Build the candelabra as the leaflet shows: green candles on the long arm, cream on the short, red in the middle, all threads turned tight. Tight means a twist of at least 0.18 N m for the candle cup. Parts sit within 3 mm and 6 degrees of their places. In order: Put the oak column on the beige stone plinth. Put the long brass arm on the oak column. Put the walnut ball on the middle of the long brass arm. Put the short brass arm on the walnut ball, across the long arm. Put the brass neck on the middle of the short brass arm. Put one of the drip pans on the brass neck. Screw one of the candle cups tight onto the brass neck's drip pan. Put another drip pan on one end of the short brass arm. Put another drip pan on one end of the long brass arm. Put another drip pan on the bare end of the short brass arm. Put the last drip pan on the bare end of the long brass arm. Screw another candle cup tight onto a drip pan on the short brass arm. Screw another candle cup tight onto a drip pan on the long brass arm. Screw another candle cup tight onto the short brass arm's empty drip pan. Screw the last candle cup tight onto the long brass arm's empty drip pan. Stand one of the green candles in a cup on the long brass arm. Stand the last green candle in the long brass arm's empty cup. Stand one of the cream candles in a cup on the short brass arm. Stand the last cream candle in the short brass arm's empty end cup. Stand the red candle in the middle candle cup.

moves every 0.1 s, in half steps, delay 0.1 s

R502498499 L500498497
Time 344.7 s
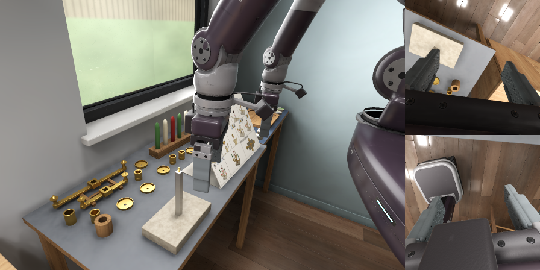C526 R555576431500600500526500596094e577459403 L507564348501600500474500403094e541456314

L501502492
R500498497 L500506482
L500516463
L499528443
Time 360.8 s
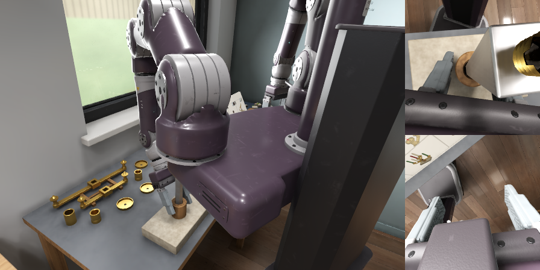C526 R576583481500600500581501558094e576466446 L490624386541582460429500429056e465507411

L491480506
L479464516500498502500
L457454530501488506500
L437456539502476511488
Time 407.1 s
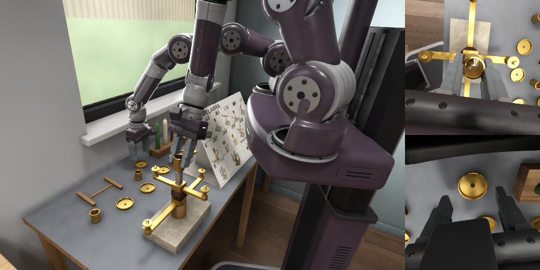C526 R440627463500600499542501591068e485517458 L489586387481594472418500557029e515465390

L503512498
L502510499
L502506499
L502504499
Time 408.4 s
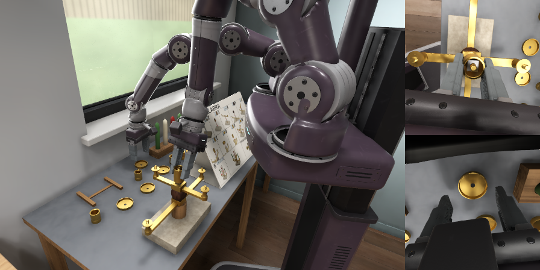C526 R440627463500600499542501591068e485517458 L489596387481594472418500557029e511473393

hold
hold
hold
L502502499500500500511
hold
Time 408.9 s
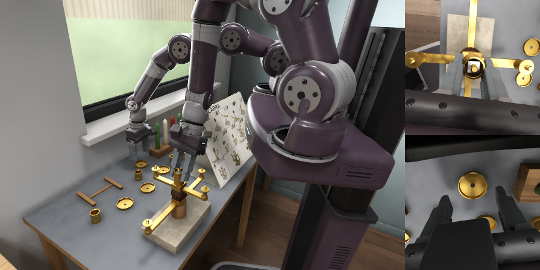C526 R440627463500600499542501591068e485517458 L489597387480594472418500557029e511475394

hold
hold
R502506499 L505488501
R502522499 L509470507
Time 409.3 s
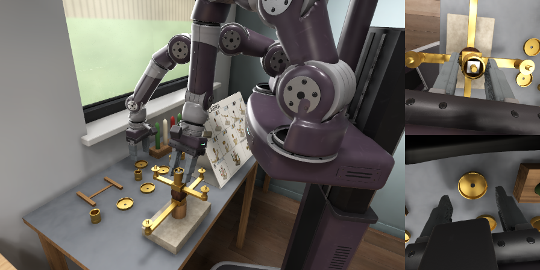C526 R440627463500600499542501591068e485517458 L489597387481594472418500557040e511475394

R502538499 L504452507502500499500
R503546501 L494440501505500497500
R502542499 L469446484508500493500
R501532497 L440466462511500491500
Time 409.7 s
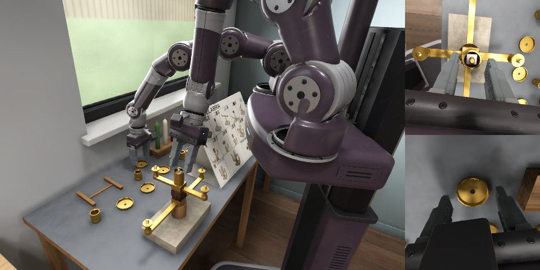C526 R440635463500600499542501591068e485525458 L489589389481595473418500558040e514467391

R501518497 L420482445514500489500
R502508499 L414488439516500488500
R502500499500500500460 L414486439516498488500
R502498499500500500460 L416486441517498490500
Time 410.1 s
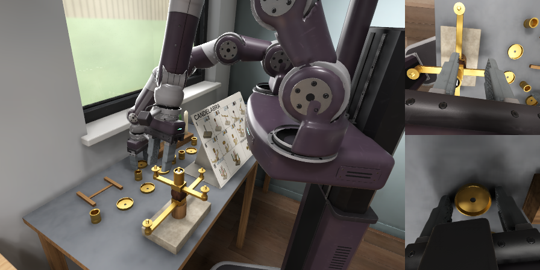C526 R440640463500600499542501591068e485530458 L474584380489598483418500558040e504462377

R502498499500500500460 L418486445517500490500
R502500499500500500490 L419486446515502491500
R503484498500500500490 L433488454512500493500
R506456494500500500490 L454492470509500495500
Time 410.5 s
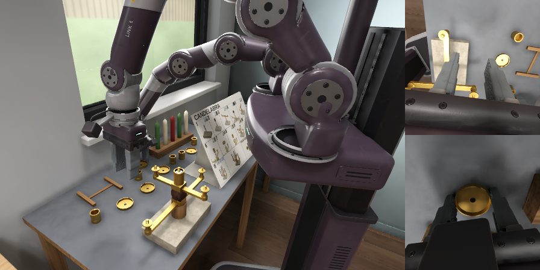C526 R440640463500600499542501591053e485530458 L456581368497600496418500557040e495465364

R514432477 L476494484
R529424452 L493496492503500501500
R541424433
R545426424
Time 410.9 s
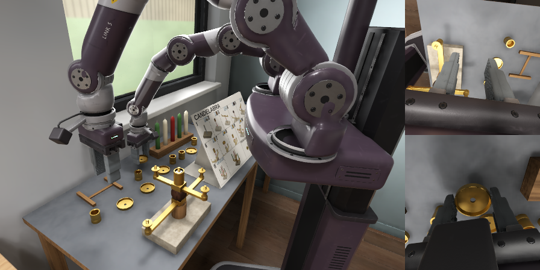C526 R442628458499600500542501591053e485515455 L449580364500600500418500557040e492467359

R547428423499500498500
R547430423
R547430423
R547428423
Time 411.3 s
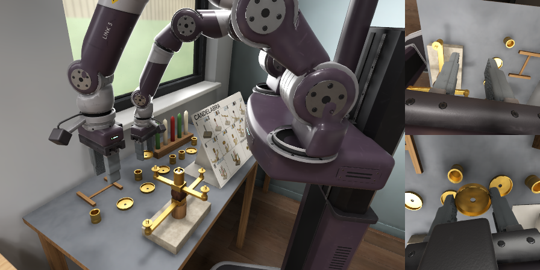C526 R452614442499600500542500591053e490497445 L449580364500600500418500557040e492467359

R547428423
R547428423
R547430423
R547430423
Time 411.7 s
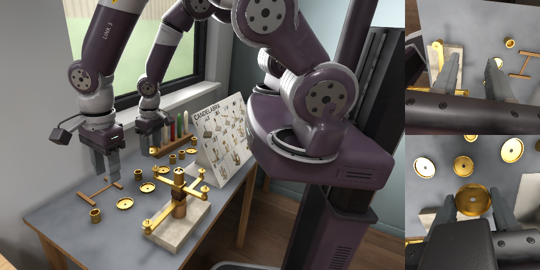C526 R461599426499600500543500590053e498483434 L450580364500600500418500557040e492467359

R548434420
R549440419
R550454416
R553472410
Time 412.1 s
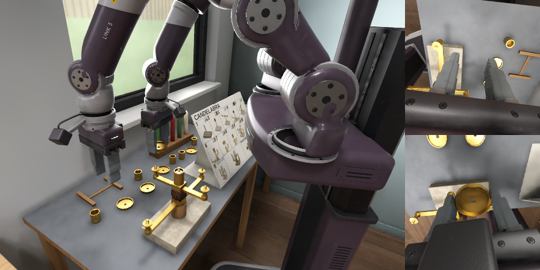C526 R471586410500600500543500591053e509471426 L450580364500600500418500557040e492467359

R552492412
R547508423
R534514444
R517508474
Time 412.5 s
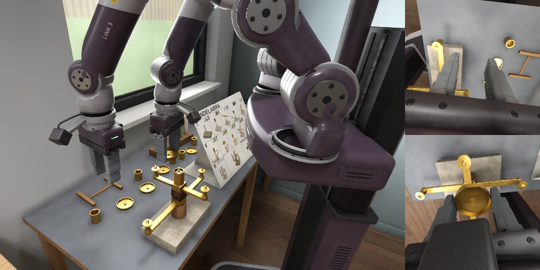C526 R482583392500600500542500591053e515470416 L450580364500600500418500557040e492467359

hold
hold
hold
hold
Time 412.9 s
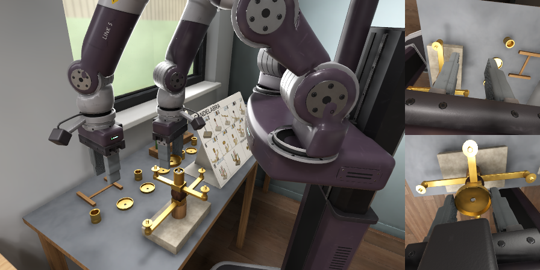C526 R483585389500600499542500591053e516471414 L449580364500600500418500557040e492467359

L504498502
R504496502
L502498503
hold
hold
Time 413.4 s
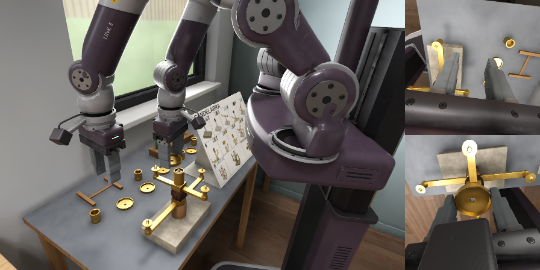C526 R484584389500600499542500591053e516471414 L450580364500600500418500557040e492467359

hold
R516500495
R531502489
R531506489
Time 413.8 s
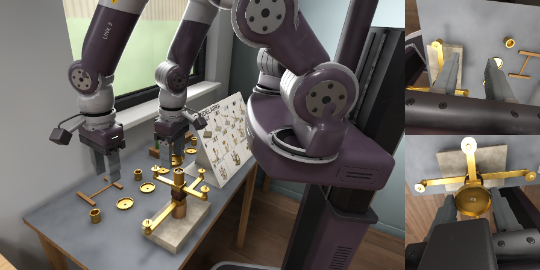C526 R485585388500600500543500590053e516470414 L449580364500600500418500557040e492467359

R521512492
R511516498
R503514501 L501498502
R501512502
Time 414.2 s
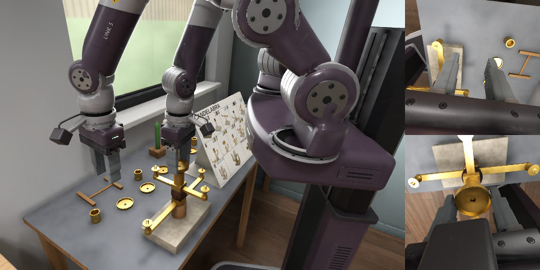C526 R489588387501600500542500591053e518471411 L450580364500600500418500557040e492467359

R503512501
R503508501
R503504501
hold
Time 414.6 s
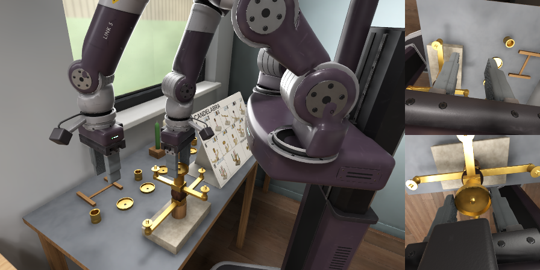C526 R489590387500600500542500591053e517473411 L450580364500600500418500557040e492467359

hold
R501500502500500500511
hold
hold
hold
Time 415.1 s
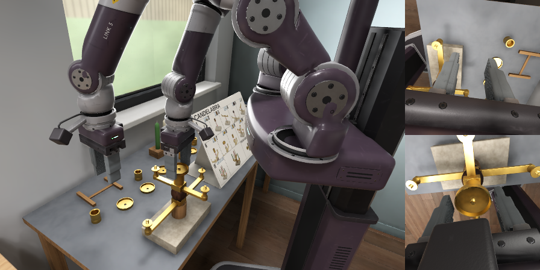C526 R489590387501600500542500591064e516474410 L450580364500600500418500557040e492467359

R502484503
R500460504500496500500
R485454521500480500480
R463470548500454500500
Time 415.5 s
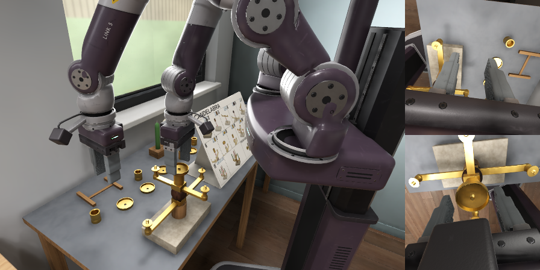C526 R488585387500600499540500592064e518471412 L450580364500600501418500557040e492467359

R446494570500436500500
R438512575500426500500
R439530574501422502500
R445544571501420502500
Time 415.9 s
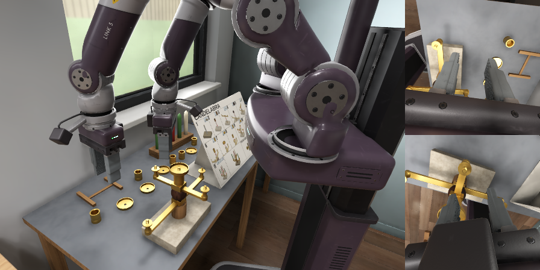C526 R476585401501600499494501600044e513470420 L449580364500600500418500557040e492467359

R448554569501422502500
R447558567501422502500
R445560568501422502500
R445560568499420503500
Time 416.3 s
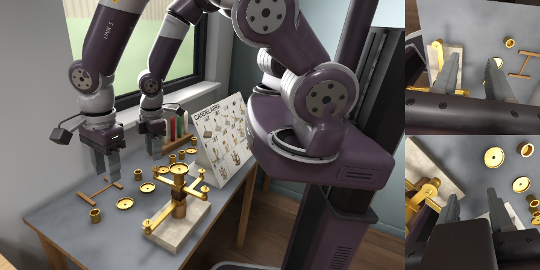C526 R464596415501600499441502581044e502480427 L450580364500600500418500557040e492467359

R447560567499420503500
R447560567500422504500
R447560567502422503500
R445560568502422503500
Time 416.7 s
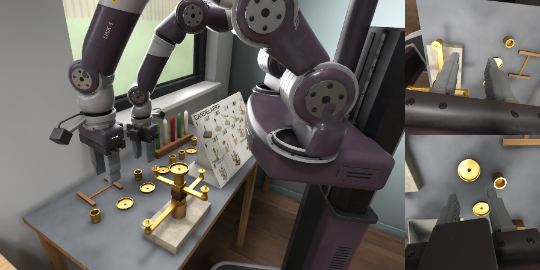C526 R453609429501600498406502535044e493493435 L450580364500600500418500557040e492467359

R453560558501434502500 L503498501
R468564540499454503500
R485552521500474504500
R496526509502490503500
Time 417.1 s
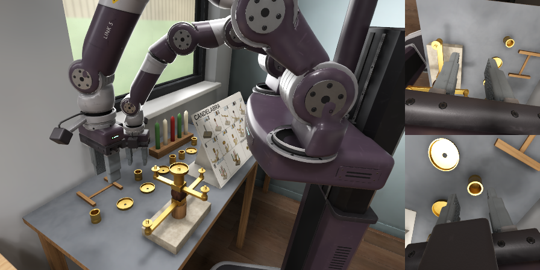C526 R444622439501600498400501494044e486508443 L449580364500600500418500557040e492467359

hold
R502498499
hold
hold
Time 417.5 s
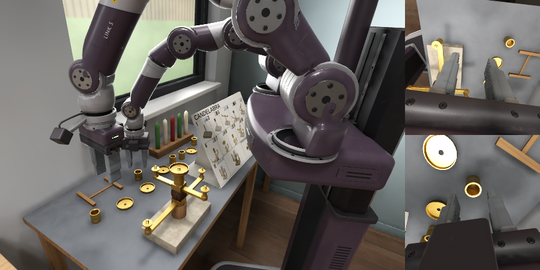C526 R444624439500600499400500492044e486511443 L450580364500600500418500557040e492467359

hold
hold
R502498499
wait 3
R500516500
R500534500
R503546501
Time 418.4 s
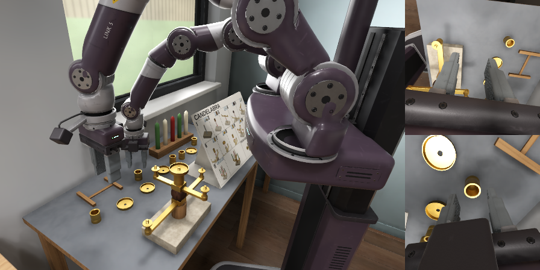C526 R443625439500600499400500492044e486513443 L450580364500600500418500557040e492467359

R503546501
R503536501
R502524499
R502512499
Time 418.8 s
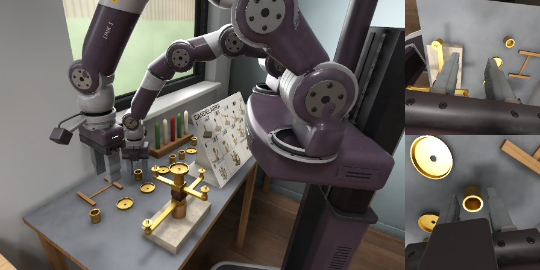C526 R443635439500600499400500492044e485522443 L450580364500600500418500557040e492467359

R503504501498500501460
R501500502500500500460
R501498502500500500472
hold
